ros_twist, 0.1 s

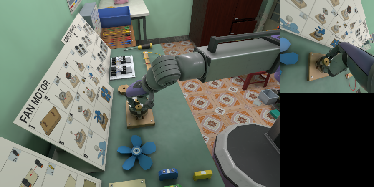R 814 78 86, -10 -13 -99, 84 -55 -1, 17, tips 13 30 122, 24 63 123, 6 63 122, -8 30 72, -16 31 62. Base. Camera 816 528 538, -2 -76 -65, -99 9 -7

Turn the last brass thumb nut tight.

twist: {linear: {x: 0.006, y: -0.003, z: 0.000}, angular: {x: -0.07, y: 0.01, z: -0.92}}
gripper: {position: 0.003}
thumb: {thumb_x: -0.024, thumb_y: -0.063, thumb_z: 0.032}
index: {index_x: 0.002, index_y: 0.038, index_z: 0.003}
middle: {middle_x: 0.002, middle_y: 0.025, middle_z: 0.012}
ring: {ring_x: 0.001, ring_y: 0.007, ring_z: 0.020}
little: {little_x: 0.000, little_y: 0.004, little_z: 0.019}
cmd_vel: {linear: {x: 0.000, y: 0.000}, angular: {z: 0.00}}
